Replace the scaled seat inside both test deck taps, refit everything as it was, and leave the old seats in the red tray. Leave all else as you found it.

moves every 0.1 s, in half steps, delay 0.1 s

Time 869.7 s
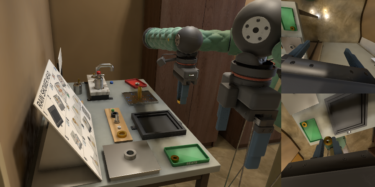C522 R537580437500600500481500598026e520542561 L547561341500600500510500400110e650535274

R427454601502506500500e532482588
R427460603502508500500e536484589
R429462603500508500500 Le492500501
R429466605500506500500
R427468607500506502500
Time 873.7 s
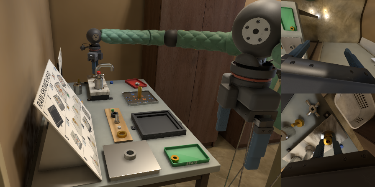C522 R434603577500600500516500599026e553551621 L547561341500600500510500400110e651536274

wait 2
R502512500
R502516502
R502520502
R502522502
hold
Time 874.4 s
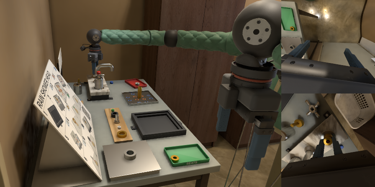C522 R434603577500600500516500599026e553551621 L547562340500600500510500400110e650536274

hold
R502512500
R502506500
R502500500
R502494500
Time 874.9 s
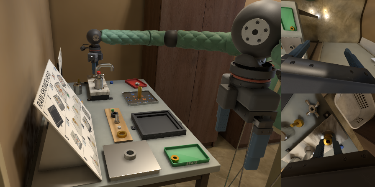C522 R434603577500600500516500599026e553551621 L547562341500600500510500400110e650536274

hold
hold
R502494500500500500516
hold
hold
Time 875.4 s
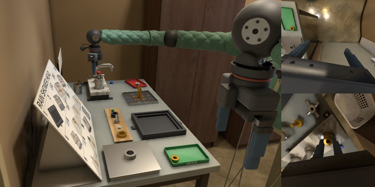C522 R434603577500600500516500599034e553551621 L547561341500600500510500400110e651536274

hold
R502490502
R502478502
R498470498500504502500
R493470489500512502503
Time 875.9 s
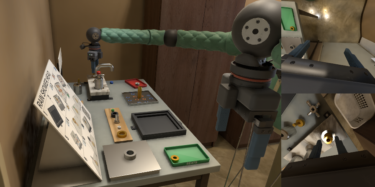C522 R434600577500600500517500599042e553550621 L547561341500600500510500400110e651536274

R479476479500516500500
R466486466500518500500e455492449
R453496453500518500500
R442502442500518500500
R442512440500518500500
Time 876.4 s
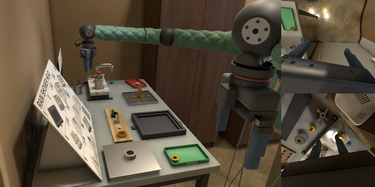C522 R425597568500600500532500595045e546548613 L547561341500600500510500400110e651536274

R453514451500518500500
R466516466500518502500 L504496502
R479516481500518502500
R491516491500514502500
R498514496
